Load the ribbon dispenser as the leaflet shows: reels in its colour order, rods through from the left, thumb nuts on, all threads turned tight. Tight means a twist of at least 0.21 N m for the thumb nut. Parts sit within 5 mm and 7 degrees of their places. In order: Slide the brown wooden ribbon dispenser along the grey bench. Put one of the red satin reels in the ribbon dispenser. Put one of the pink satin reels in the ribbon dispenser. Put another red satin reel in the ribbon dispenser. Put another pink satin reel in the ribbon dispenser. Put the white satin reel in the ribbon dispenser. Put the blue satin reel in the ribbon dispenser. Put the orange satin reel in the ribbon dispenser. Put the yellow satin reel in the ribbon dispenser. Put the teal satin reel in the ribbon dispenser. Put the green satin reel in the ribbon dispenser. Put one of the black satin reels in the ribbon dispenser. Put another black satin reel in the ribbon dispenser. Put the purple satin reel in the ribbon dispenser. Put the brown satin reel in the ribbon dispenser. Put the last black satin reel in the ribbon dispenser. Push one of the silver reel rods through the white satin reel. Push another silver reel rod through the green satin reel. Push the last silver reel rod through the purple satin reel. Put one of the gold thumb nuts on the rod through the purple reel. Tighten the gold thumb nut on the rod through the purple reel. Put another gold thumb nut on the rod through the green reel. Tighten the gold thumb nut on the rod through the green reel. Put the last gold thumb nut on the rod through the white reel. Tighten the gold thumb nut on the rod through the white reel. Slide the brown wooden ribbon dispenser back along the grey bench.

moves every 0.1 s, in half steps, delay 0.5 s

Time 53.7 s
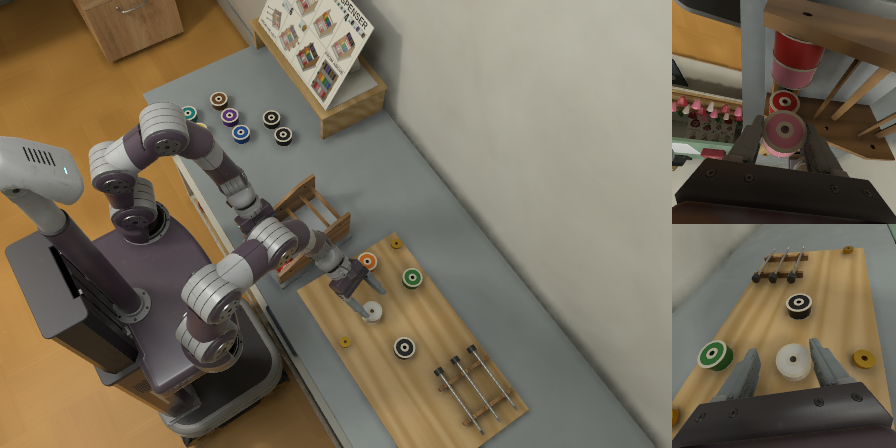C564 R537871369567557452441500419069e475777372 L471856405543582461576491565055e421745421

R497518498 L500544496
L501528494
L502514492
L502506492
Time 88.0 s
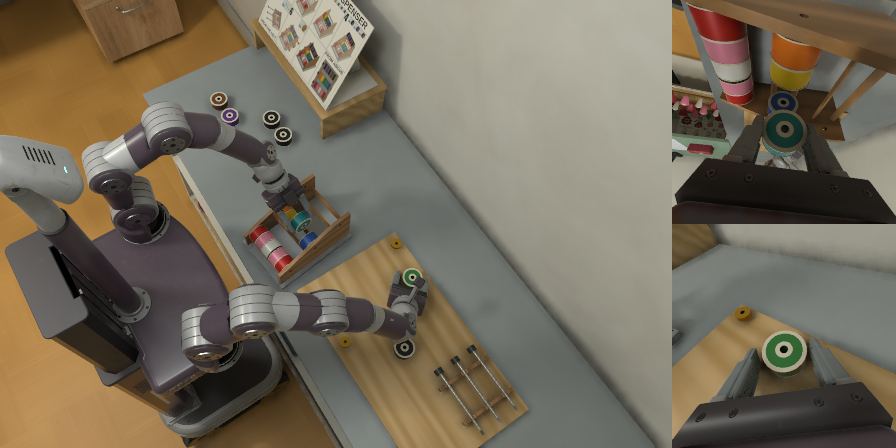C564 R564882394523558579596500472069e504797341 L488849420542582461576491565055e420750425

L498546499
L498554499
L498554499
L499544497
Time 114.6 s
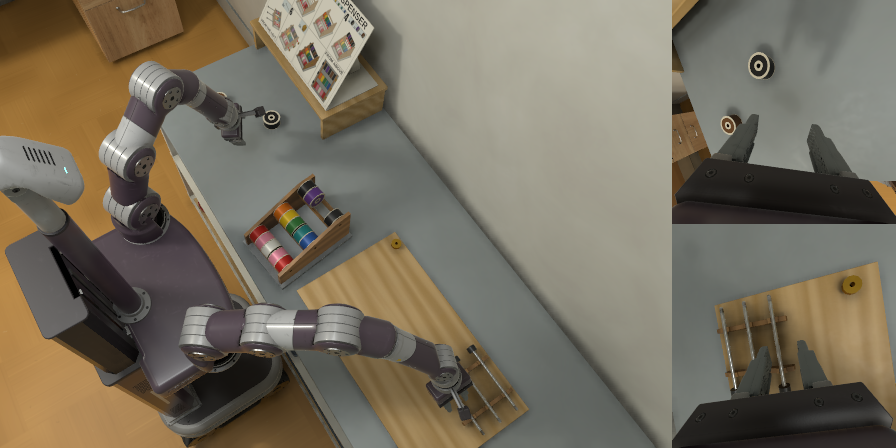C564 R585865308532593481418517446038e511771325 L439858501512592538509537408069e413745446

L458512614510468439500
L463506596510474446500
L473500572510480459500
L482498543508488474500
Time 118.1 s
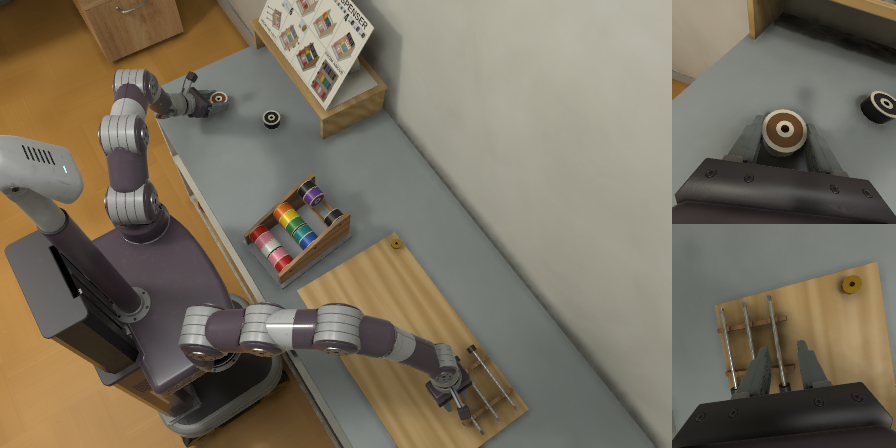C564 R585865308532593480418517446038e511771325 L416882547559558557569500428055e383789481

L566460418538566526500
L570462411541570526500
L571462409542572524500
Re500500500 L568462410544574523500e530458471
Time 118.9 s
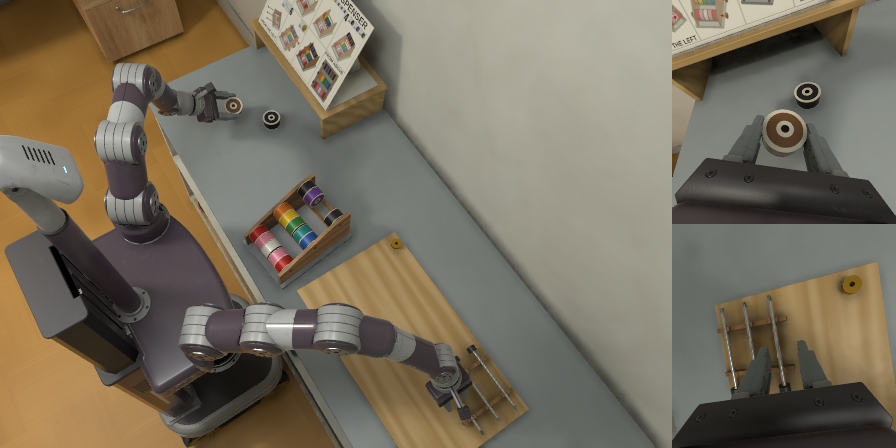C564 R585865308532593481418517446038e511771325 L434866527571559539516540410055e389773472

L556456415550576513500
L555458416552576509500
L553460415552576507500
L552460417553576505500
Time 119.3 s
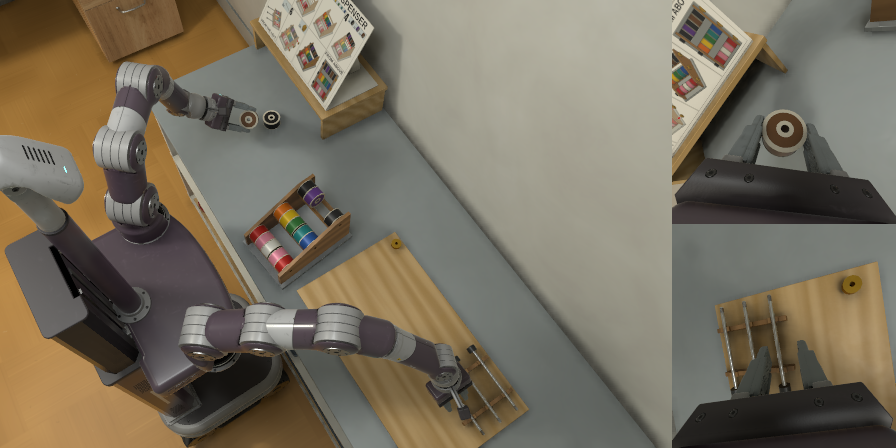C564 R585865308532593481418517446038e511771325 L448858509576561521465566433055e396764464

L551462419554576503500
L550466420553578500500
L549470422551578499500
L551474423549580498500
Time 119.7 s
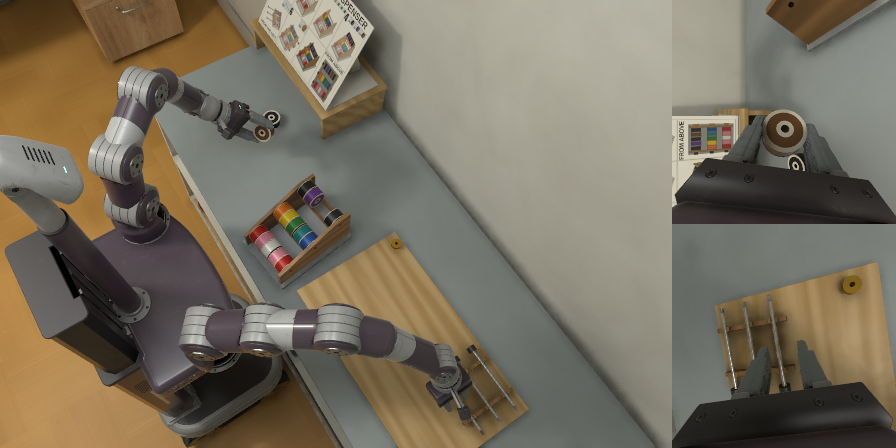C564 R585865308532593481418517446038e511771325 L460849492576565503436576488055e402756454

L554480422549582496500
L554484422548582493500
L554490422547582490500
L554494422545582489500
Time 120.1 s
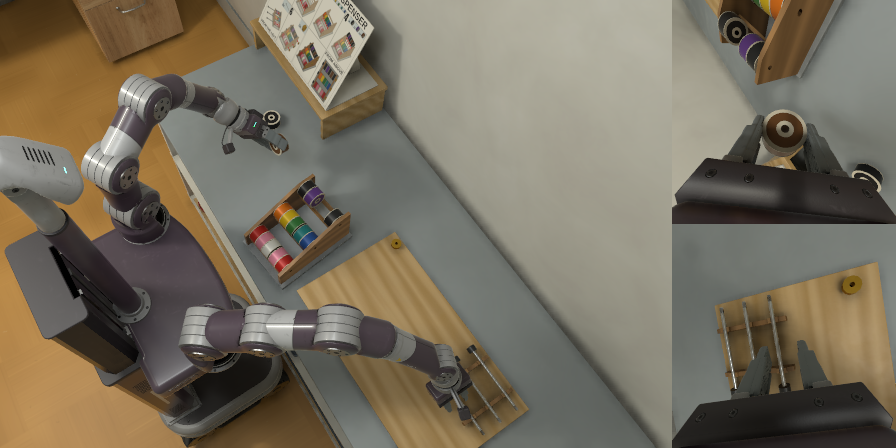C564 R585865308532593481418517446038e511771325 L472842475571569489444566551055e406751443

L556500423542584487500
L556506426538584485500
L556508431537580484500
L551510435532574484500
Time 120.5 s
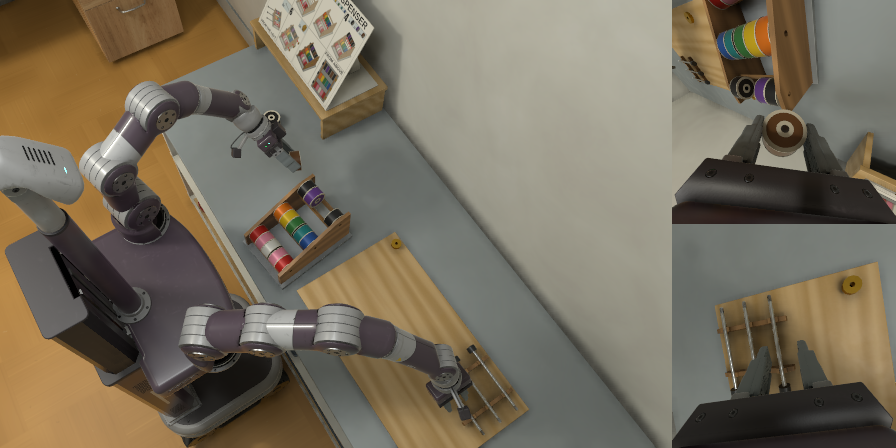C564 R585865308532593481418517446038e511771325 L484838459562575476488540591055e411749437

L539508448524558486500
L526504467516540488500
L512500484507520492500
hold
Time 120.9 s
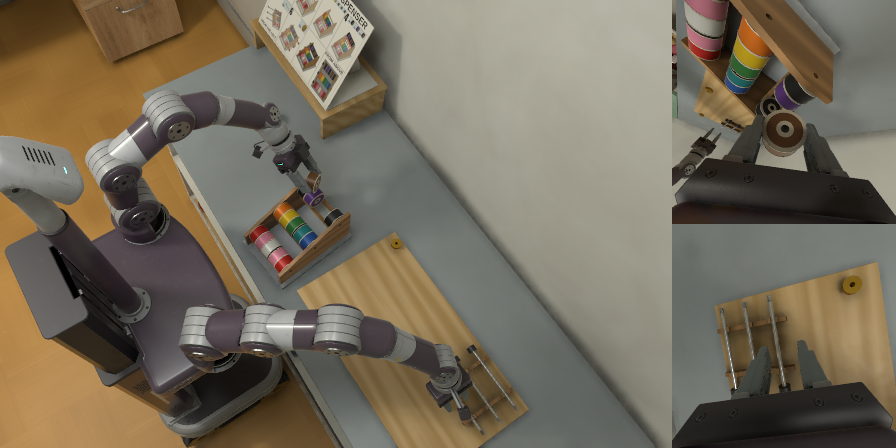C564 R585865308532593481418517446038e511771325 L497839444550580466546509588055e419752434

hold
L499498502500500500500
hold
L497498501
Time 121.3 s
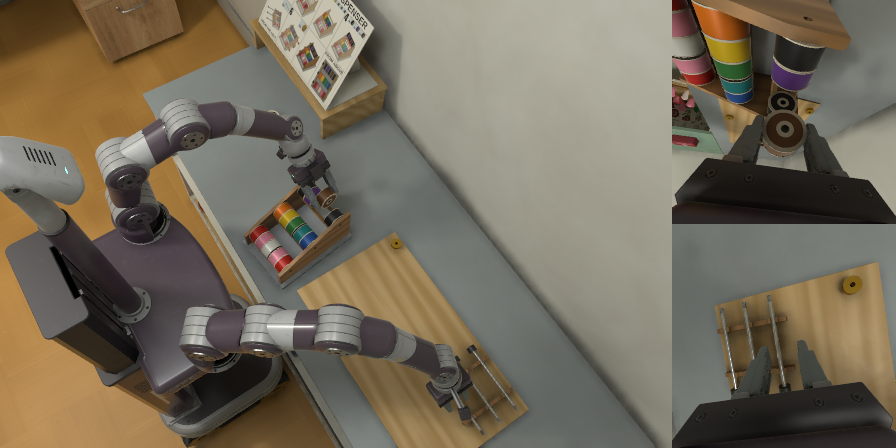C564 R585866308532593481418517446038e510771325 L505841434543582462575492566055e427756431

L496500500
L497506501
L499514502499500497500
L498530503
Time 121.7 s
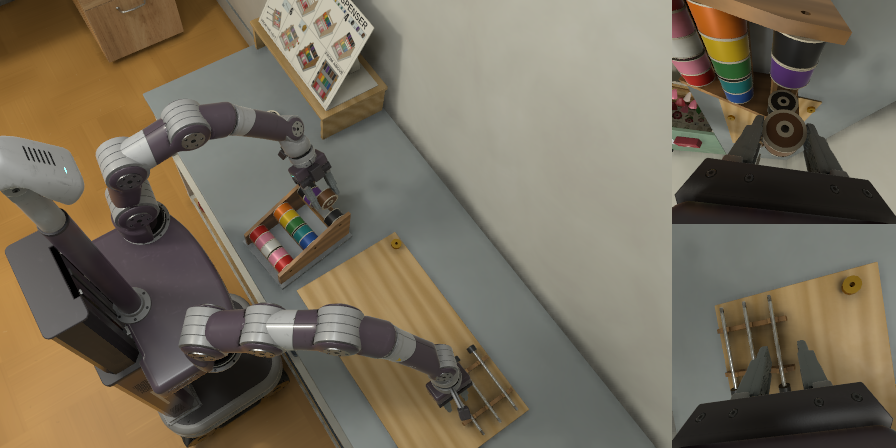C564 R585865308532593481418517446038e510771325 L505841434543582461575491565055e428756431

L496544502499500497500
L497554501
L498554499
L500546496
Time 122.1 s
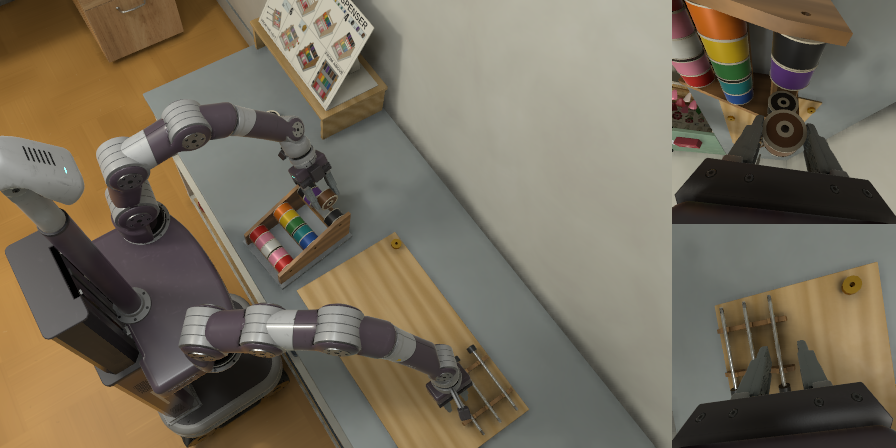C564 R585865308532593481418517446038e510771325 L505842434543582461575491565055e428756431

L501530494
L503514495
L500506496
hold
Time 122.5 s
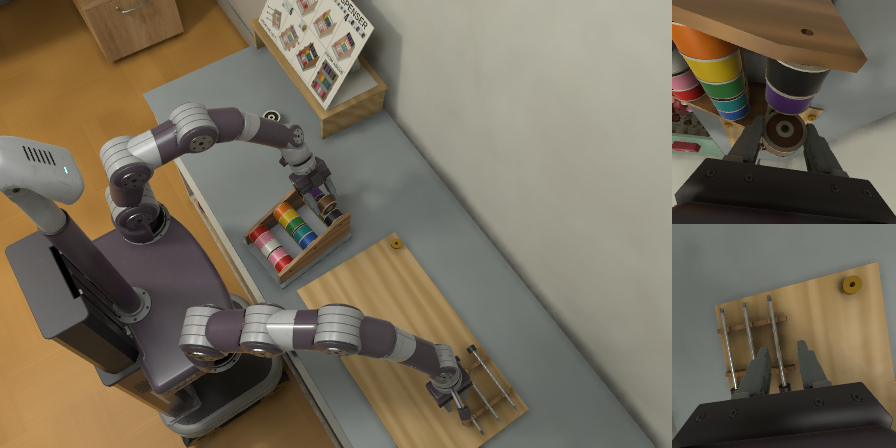C564 R585865308532593481418517446038e510771325 L505852435544581461576491565055e431761433

L498498499
hold
L498498499
L498498499500500500510
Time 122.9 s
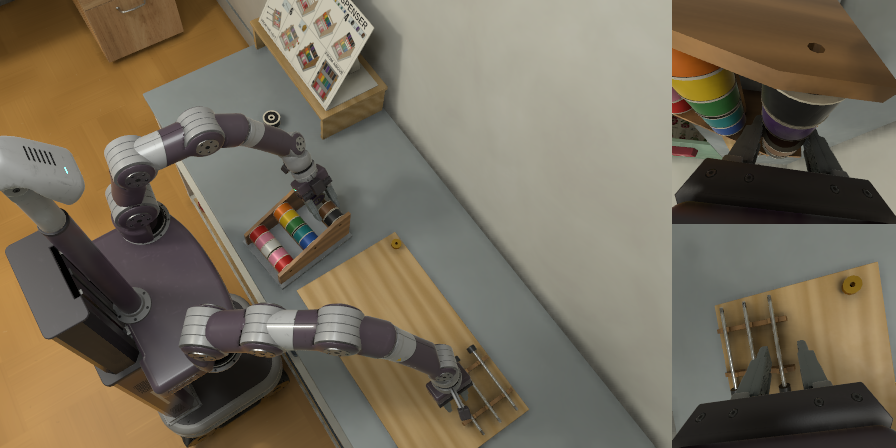C564 R585865308532593481418517446038e510771325 L506858433544581461575490565055e433765434

L498498499500500500509
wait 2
L496496502
L495486501
L493472505
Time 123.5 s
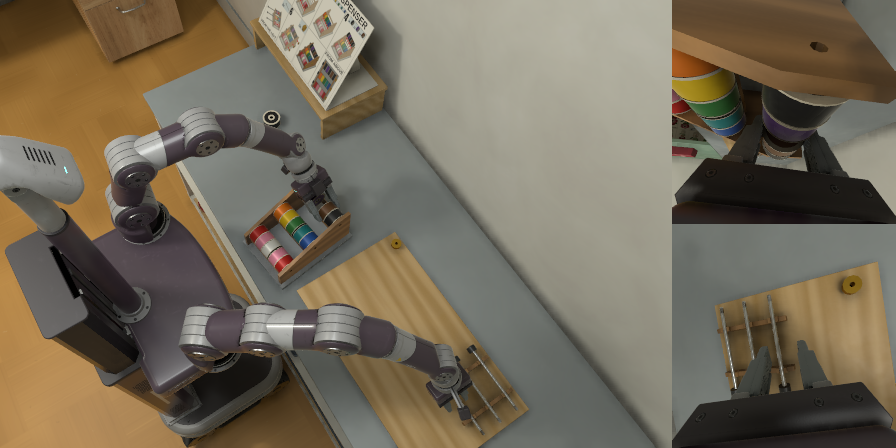C564 R585865308532593481418517446038e510771325 L506858433544581461575491565064e434766433

L484454512504500500500
L476442525511500502505
L459444551522502506500
L446454578535504511500
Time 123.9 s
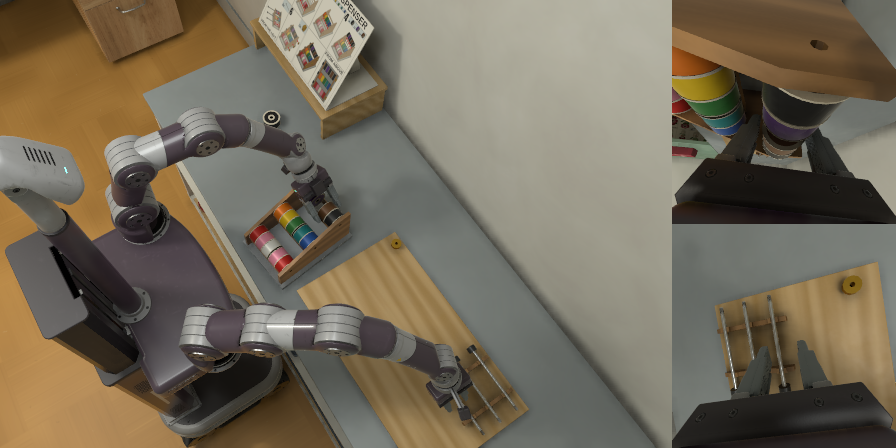C564 R585865308532593481418517446038e510771325 L506858433544581461575491565064e434766433

L439474601545504514500
L438492619552502518500
L443510627553500521500
L451524629552500523500
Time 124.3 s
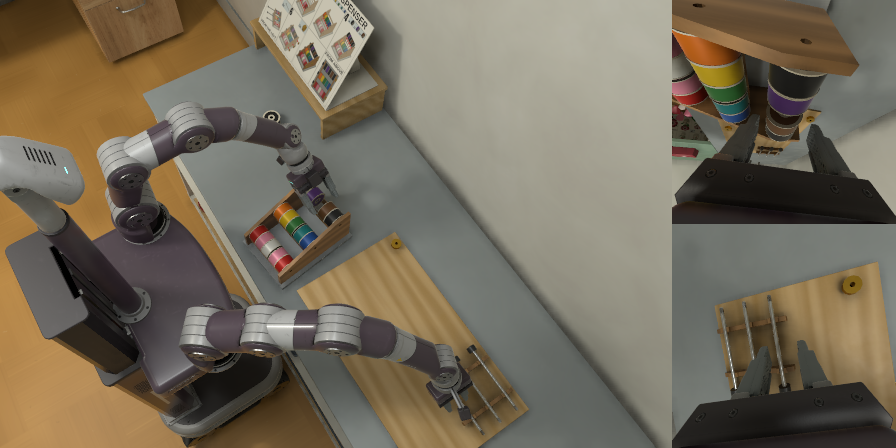C564 R585865308532593481418517446038e510771325 L503848437543583465575488565069e429760432

L456538629549502523500
L458544626548504525500
L458548621548508525500
L459548615547510527500
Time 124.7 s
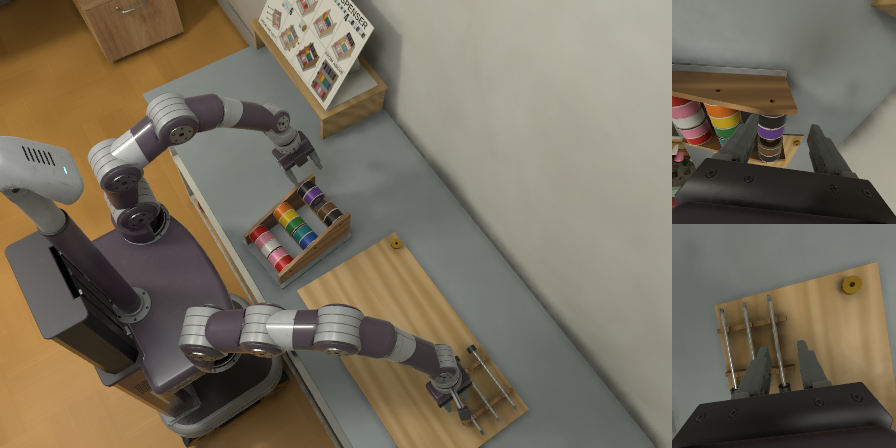C564 R585865308532593481418517446038e510771325 L490844458533594493578477557069e422752432

L456546613548514530500
L453544609549516531500
L453540607549520531500
L450536603549522531500
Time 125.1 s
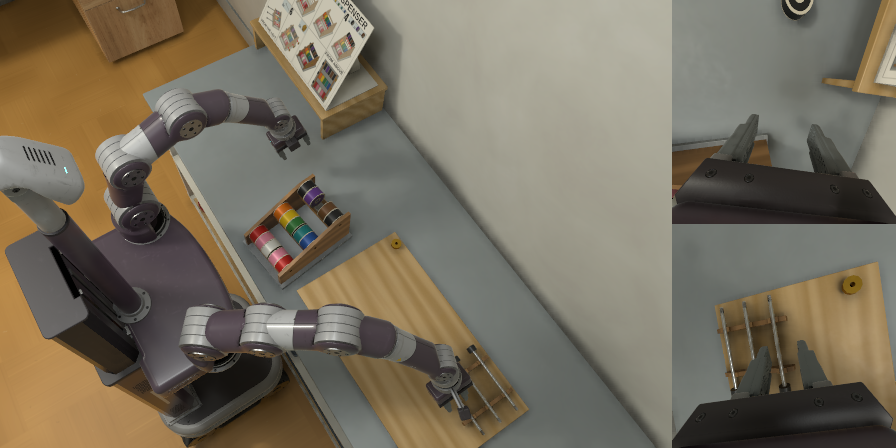C564 R585865308532593481418517446038e511771325 L481852484516596524584474547069e425755437

L451534597549524531500
L456528585547524527500
L466520563536520521500
L476514542524514514500
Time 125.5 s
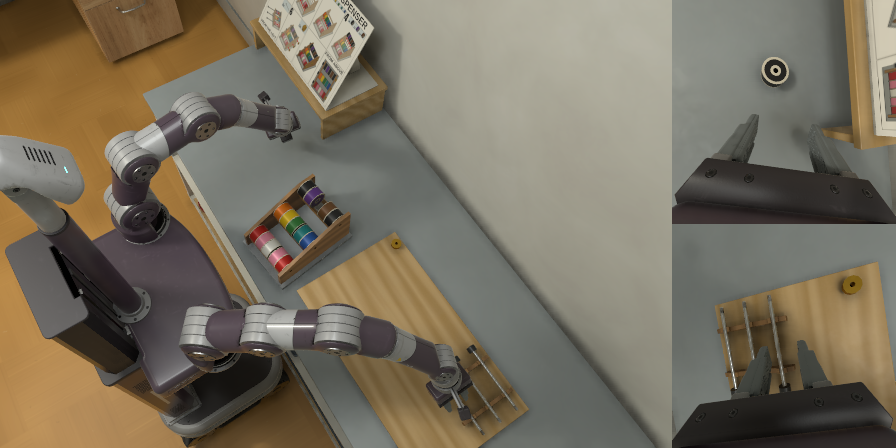C564 R585865308532593481418517446038e510771325 L471862507500585552593481531069e430766443

L488506521513508505500
L495502509506504501500
L497500501
hold
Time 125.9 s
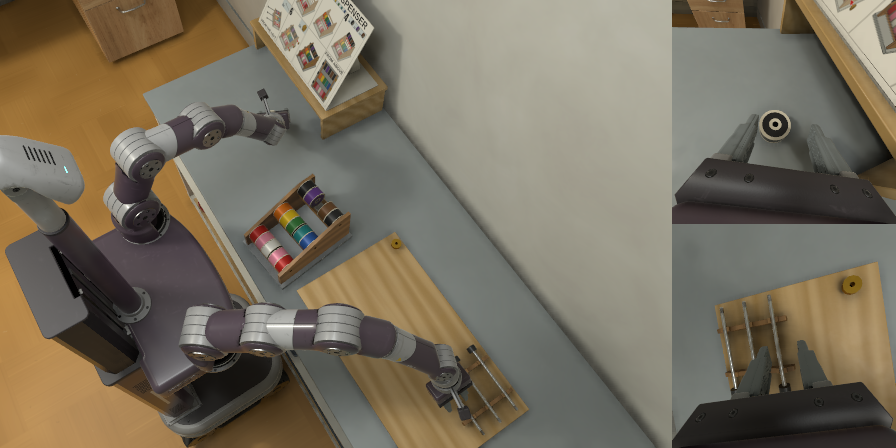C564 R585865308532593481418517446038e510771325 L461869526494564577599496511069e429781448

hold
hold
hold
L496498500
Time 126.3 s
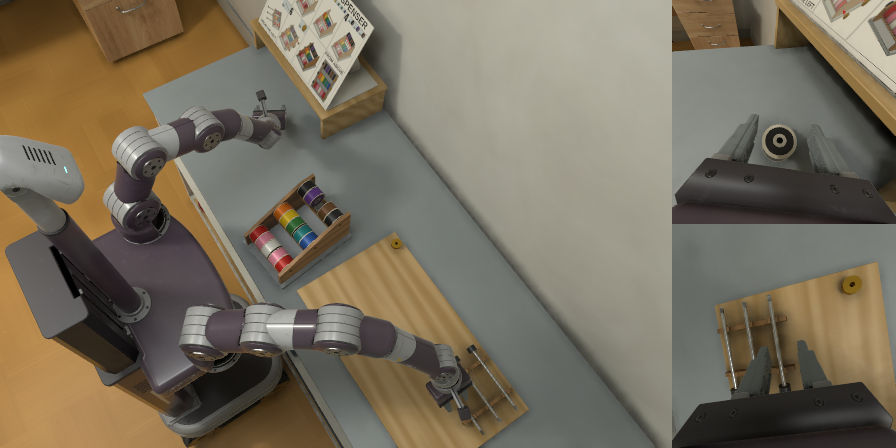C564 R585865308532593481418517446038e510771325 L459870530495557582600500506069e428786449

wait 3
L498512499
L499526497
L499542497
L499548497
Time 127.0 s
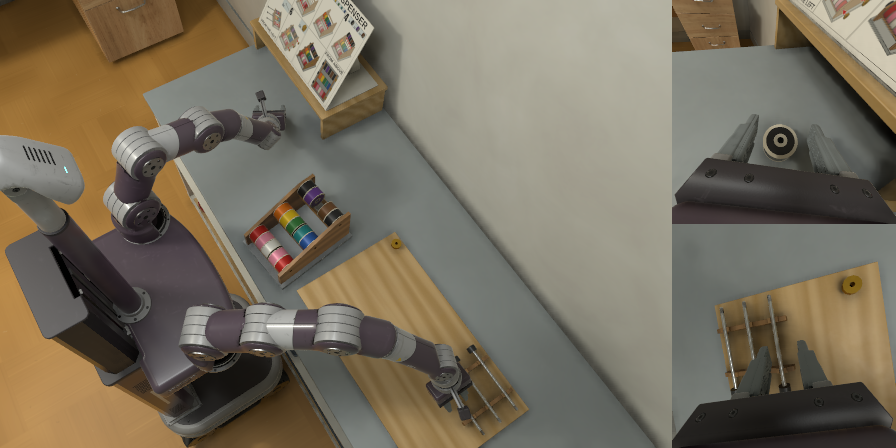C564 R585865308532593481418517446038e510771325 L459870530495557582600500506069e428786449

L498544499
L498534499500500500500
L498518499
hold
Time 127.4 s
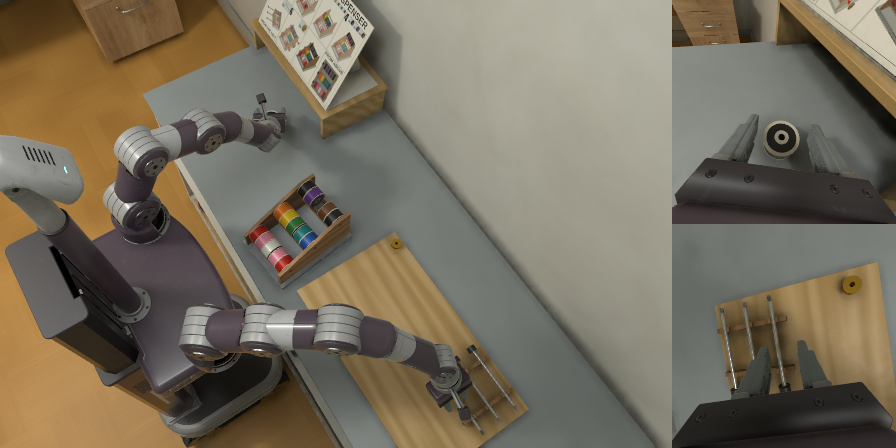C564 R585865308532593481418517446038e510771325 L459874529495557582600500506069e428788450

hold
hold
L497498501500500500477
hold
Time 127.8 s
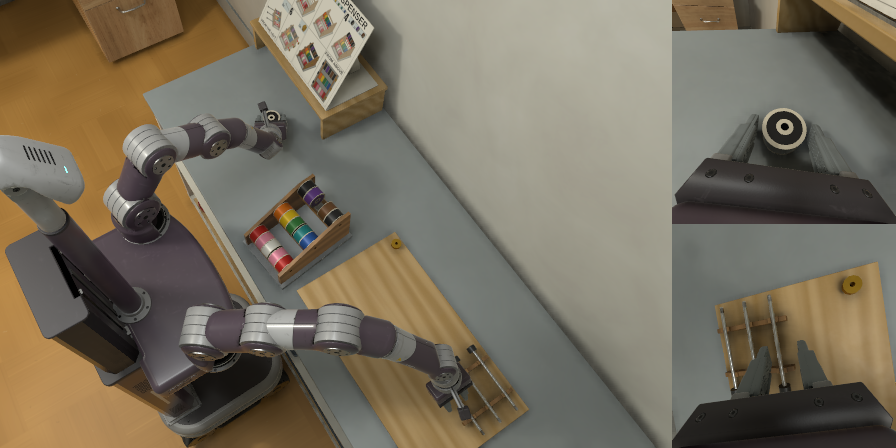C564 R585865308532593481418517446038e510771325 L459883529494557582600500507069e430796451

hold
hold
L498492499
L498480499
L502464489495498497500
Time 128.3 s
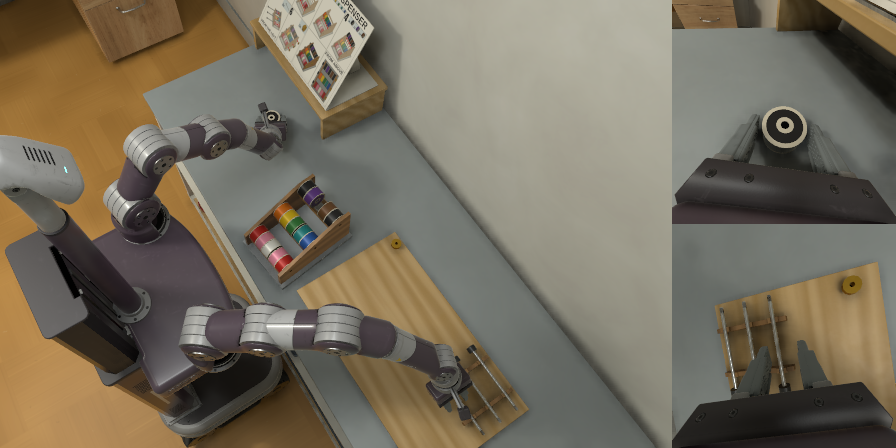C564 R585865308532593481418517446038e510771325 L459883529494557582600500506055e430796451

L506448473488494493500
L516436449478488490500
L528432424465482485500
L535432407456480480500
L541432401451482477500
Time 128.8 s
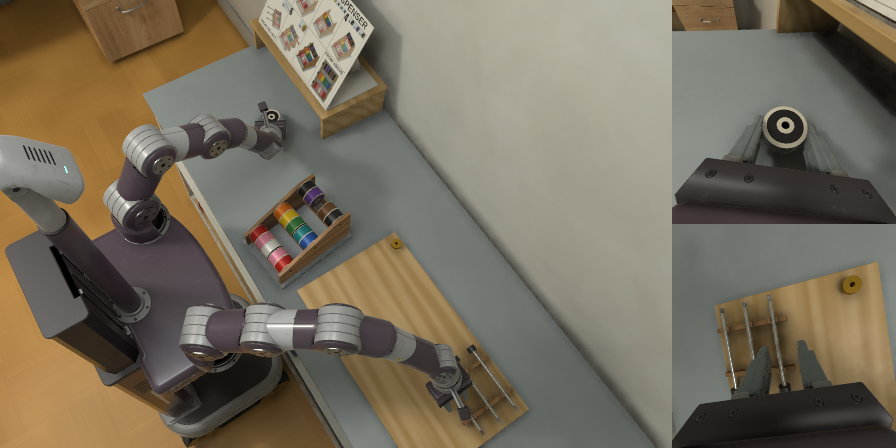C564 R585865308532593481418517446038e510771325 L459881529495557582600500506055e430795451

L543430400451484477500
L546424400452484475500e484424472
L552422398451486472500
L556420398452488470500
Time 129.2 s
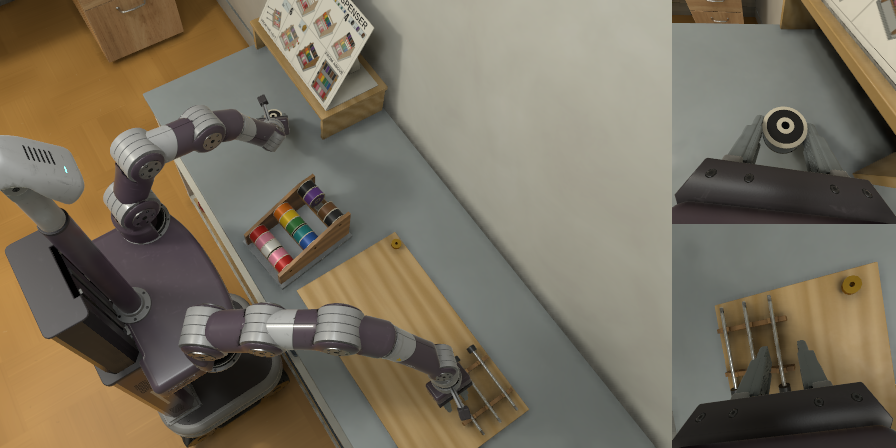C564 R585865308532593481418517446038e510771325 L463869519494569572599494514055e430779446

L559426393451490469500
L560436387448492470500
L558454379443492472500
L556474371437492473500
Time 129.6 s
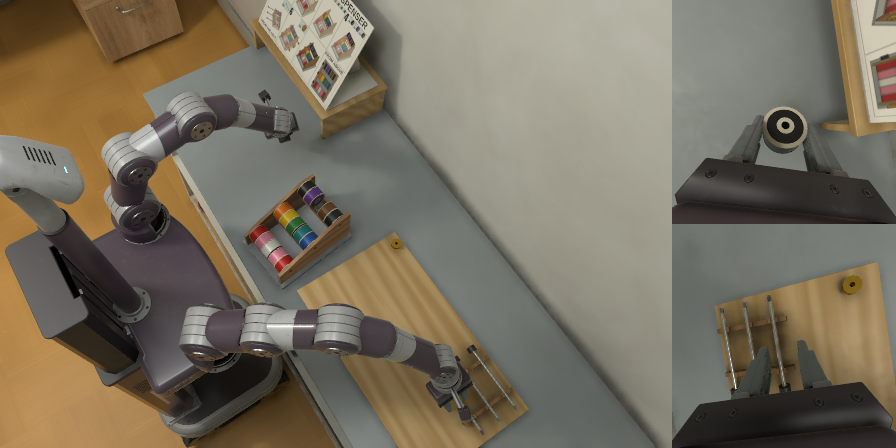C564 R585865308532593481418517446038e511771325 L473855499502588547594483529055e428760440

L552492369435490477500
L544508371433490480500
L535516391442490485500
L523514421458492489500
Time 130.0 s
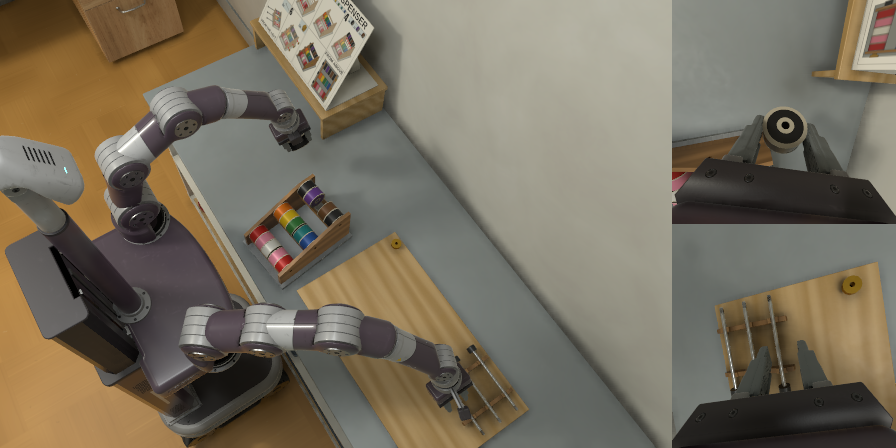C564 R585865308532593481418517446038e511771325 L486839477520597517586475544055e423750434

L513508454474494492500
L502502480
hold
hold
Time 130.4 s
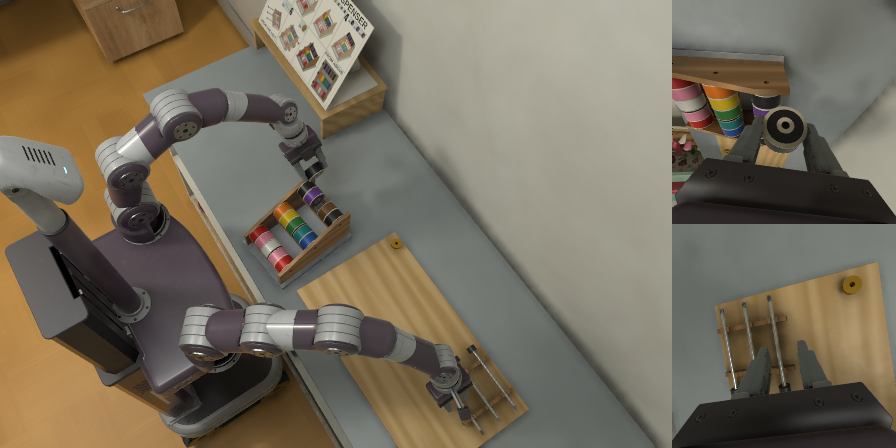C564 R585865308532593481418517446038e511771325 L497837450536591478579483559055e425750433

hold
R503512506500500500481 L498502499498500499500
R511530513 L499506497
R517546519498502499500 L499512497
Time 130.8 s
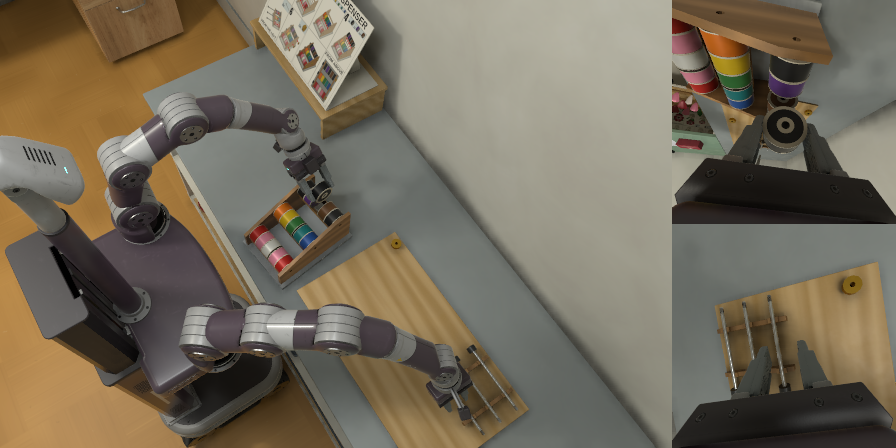C564 R585865308532593481418517446038e510771325 L501840439543582462575491565055e427753433

R520556521 L500516500498502499500
R518554517 L498520499
R512544511 L497526501
R505530507 L497534498
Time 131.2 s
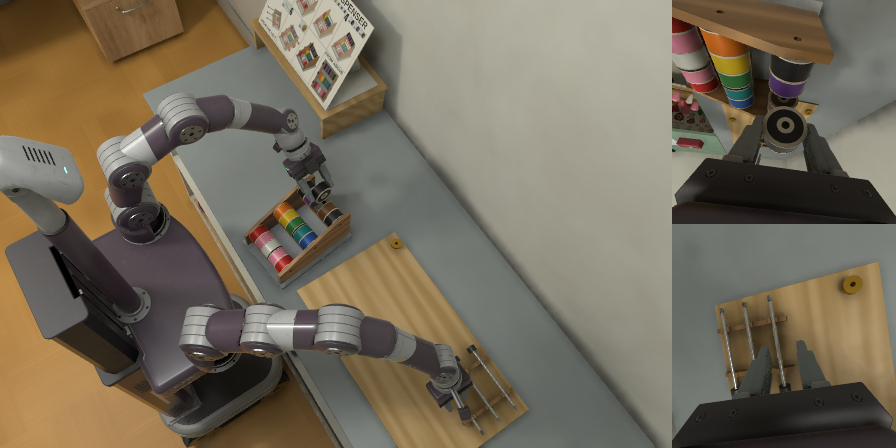C564 R585866308532593481418517446021e511771325 L501840439543582461576491565055e427754433

R500520504501500498481 L497540498
R499508502 L498542499
L498538499
L498528499
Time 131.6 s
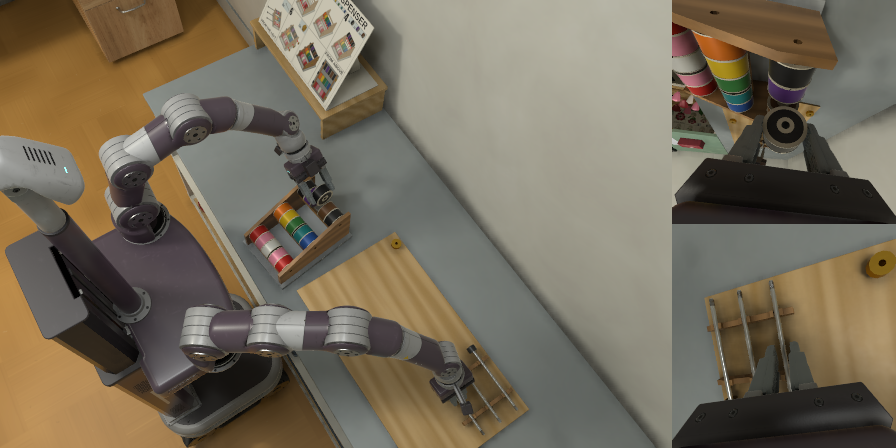C564 R590878312531593480417516446019e516782327 L502844438543581460576492564055e428756434

L498518499
hold
L497502501
hold
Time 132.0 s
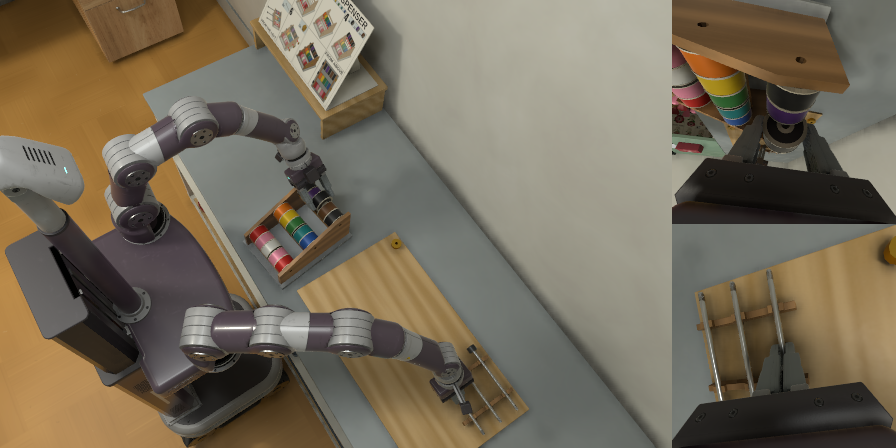C564 R590883313532593480417517446007e517786328 L502852438543581460576492564055e431760436

hold
L498500499500500500510
L498500499500500500509
hold
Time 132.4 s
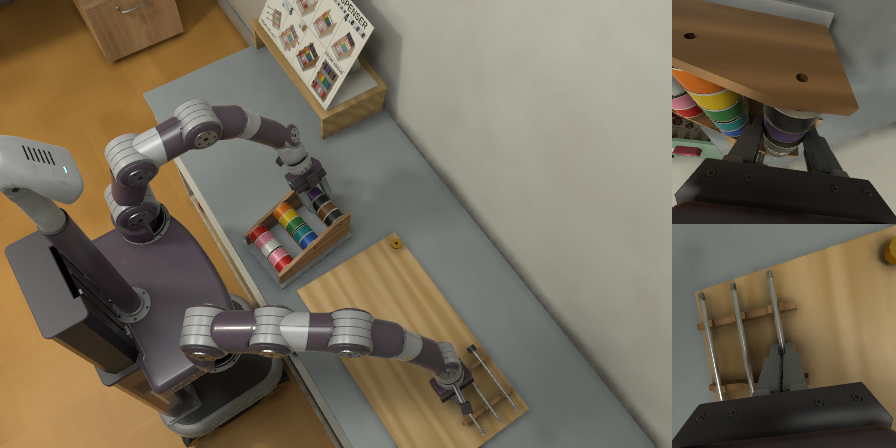C564 R590883313532593480417517446007e517786328 L502856438543581460576491564055e432763436

hold
L497494501
R497490501 L496484502
R496476502 L494472503503500499500
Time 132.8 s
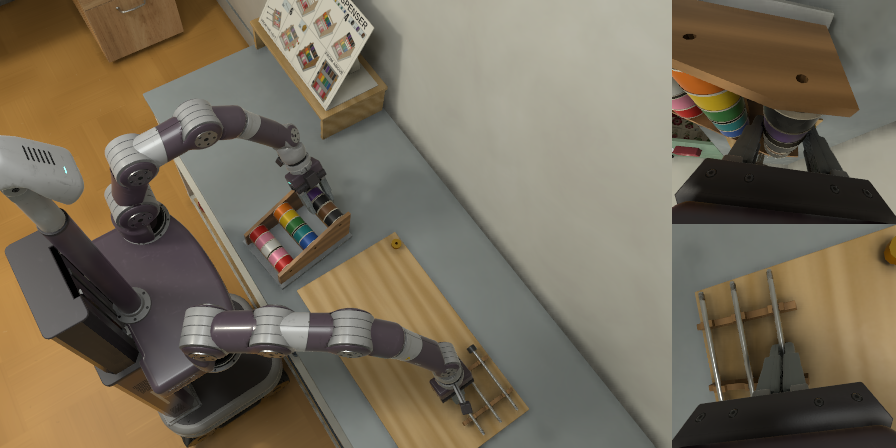C564 R590883313532593480417517446007e517786328 L502857438543581460576491564064e432763436

R483460513 L490456501508500498500
R464450530 L486446496517504498470
R439448555498500503500 L486448488538510499500
R418454575 L487456479555516497500
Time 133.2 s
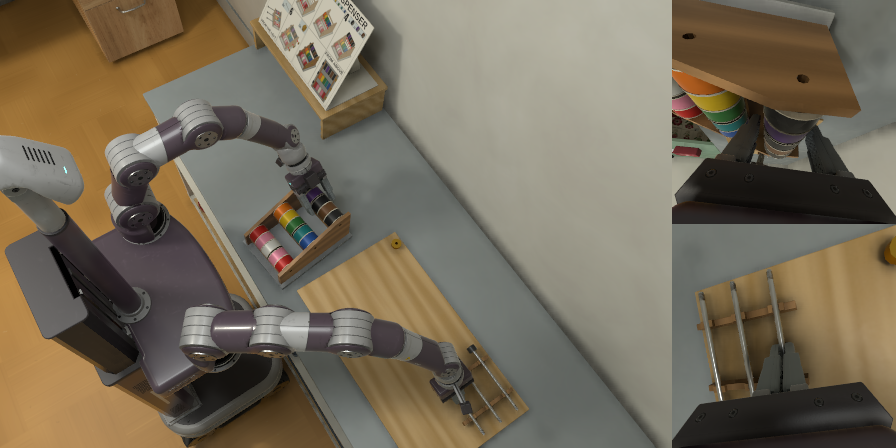C564 R590883313532593480417517446007e517786328 L502856438543581460576491564064e432763436

R405460586499498506500 L490466473565522496500
R398462589499498506500 L491474472565530496500
R396462593497500505500 L493478473560538495500
R393462593497500505500 L493482475556544495500
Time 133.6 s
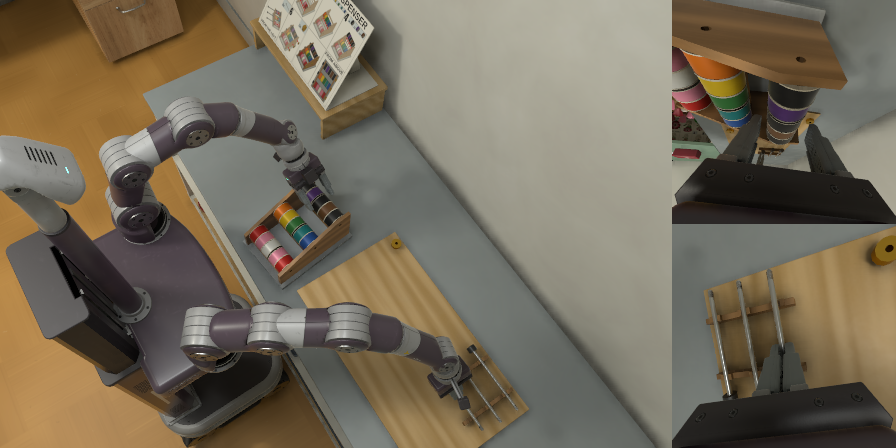C564 R587876316533592480418518446007e514778330 L501848438543583465576486563047e428756433

R393464593498500503500 L491488476553554496500
R393466593499500502500 L489490475551564495500
R394466592498498499500 L484496475546576492500
R394466592499498497500 L482500476542584492500
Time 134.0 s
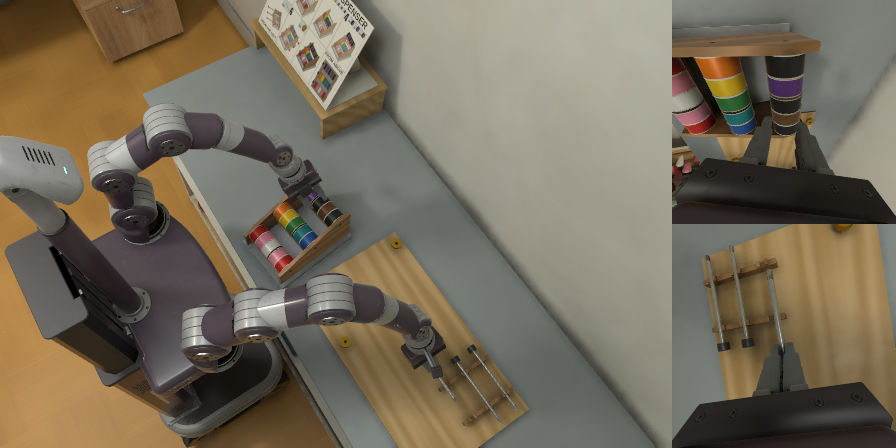C564 R569868332530593479418515445007e505762339 L499841433542591497584463540034e421746420

R393468593503498495500e428460541 L478504478535588488500
R394470592504496493500 L475506479526590483500
R394470592508494491500 L469510482517590478500
R394472592511494488500 L465512485510590474500
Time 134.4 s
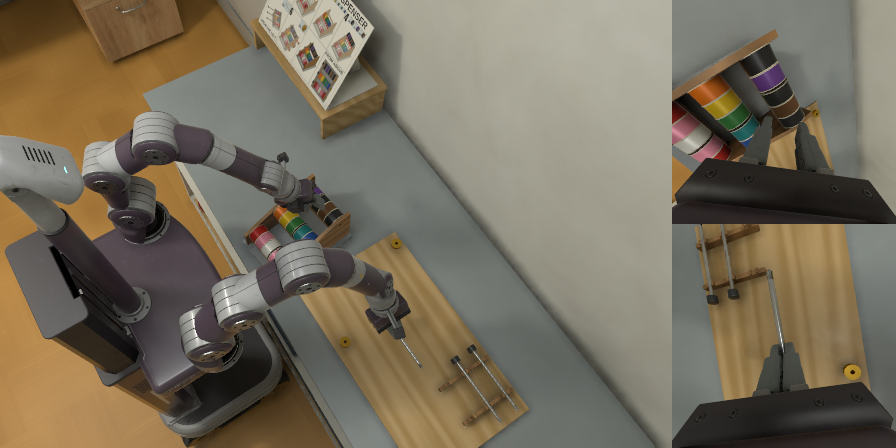C564 R547860351530593477418513445007e491750351 L497839427547587515588454489034e417744414

R392472592514492487500 L457510487505588468500
R393474591517492487500 L449508492499582462500
R396476588517490487500 L443506499494576455500
R405478581517490487500 L437504505490572448500
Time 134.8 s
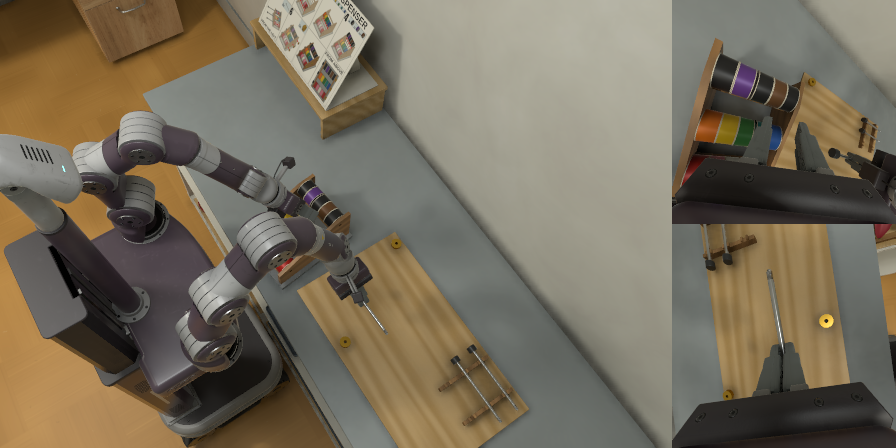C564 R524853369535591478419517443007e474742359 L494839422561579504558459429034e411743414

R426482564515492490500 L433502512486566444500
R450488543510494494500 L433502517485556445500
R474494522 L444502516486540455500
L461500512490526469500
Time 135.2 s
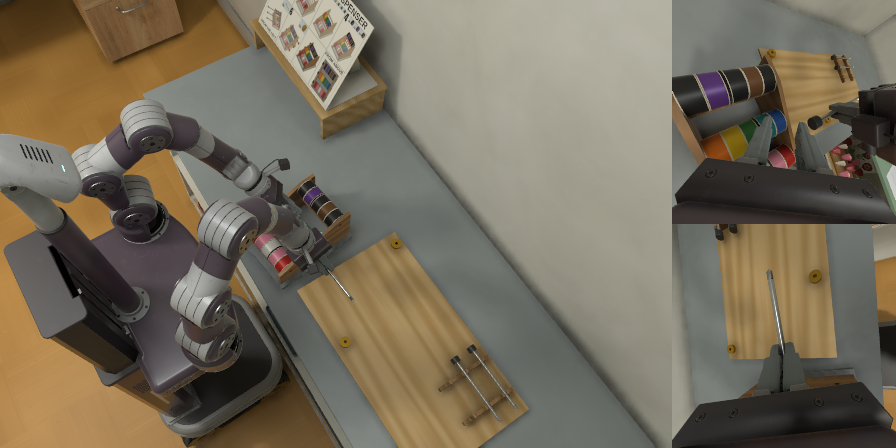C564 R502847388545589488425530441007e457738362 L485842419568565467495459409034e412745423

L481500505495514485500
L495500501499504495500
hold
R499498497501500498500
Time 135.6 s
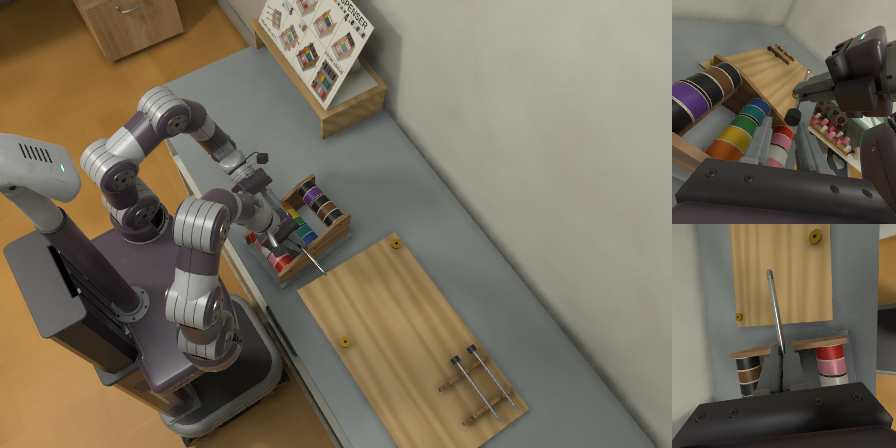C564 R486844400552585499431542441007e447737363 L471843421563537432440467427034e416758441

hold
hold
hold
hold
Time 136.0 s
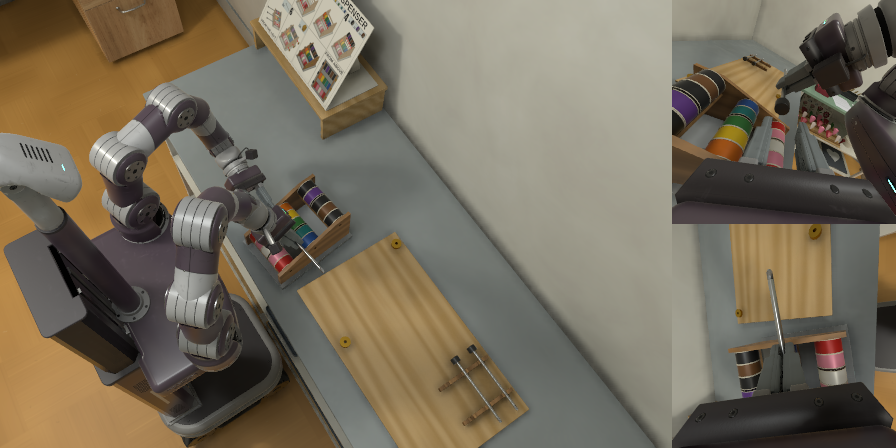C564 R485844402552585500431542441007e447737363 L466843423558525423427474437034e416764448

R501498498 L502498497
hold
R501500498
R499500497 L499498497
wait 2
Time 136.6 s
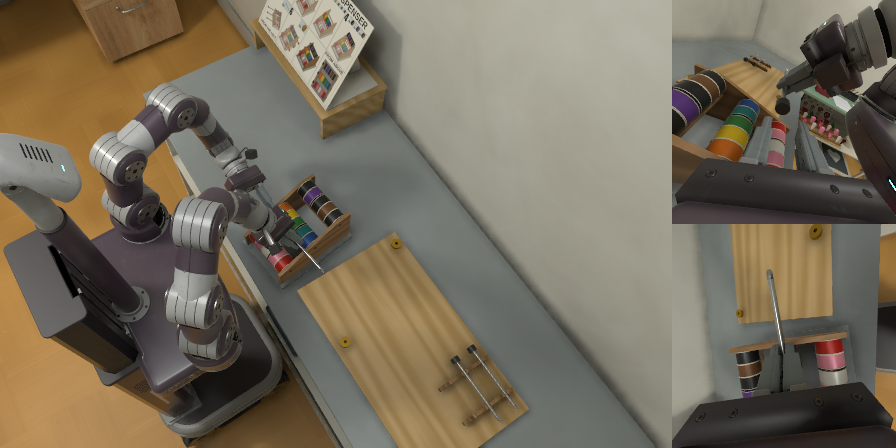C564 R485844401553585500432542441007e446737363 L466843423558525423427474436034e416765448

L505498496
L512496491
L520494486498500499500
L523492483498498499500
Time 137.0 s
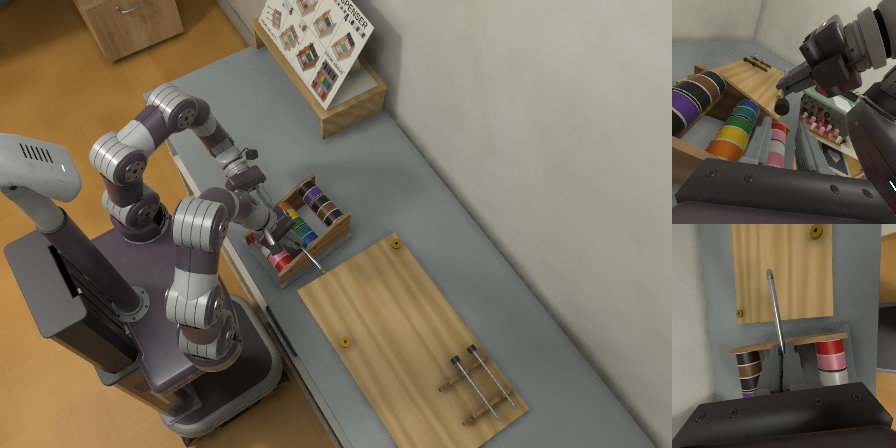C564 R485844401553585500432542441007e447737363 L466843423558525423427474436034e417764448

L524494482498498499500
L521494480
L514496483
L510498487
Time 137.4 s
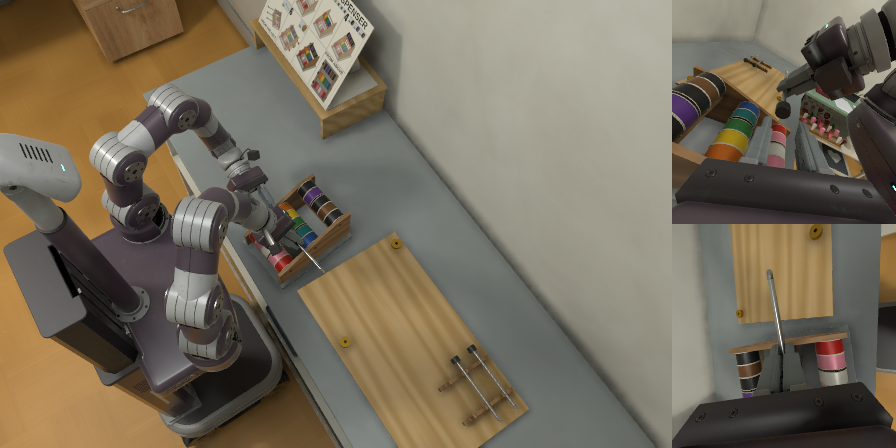C564 R485844401553585500432542441007e447737363 L468843422558525423427474437034e417764448

hold
hold
hold
L498498499500500500466
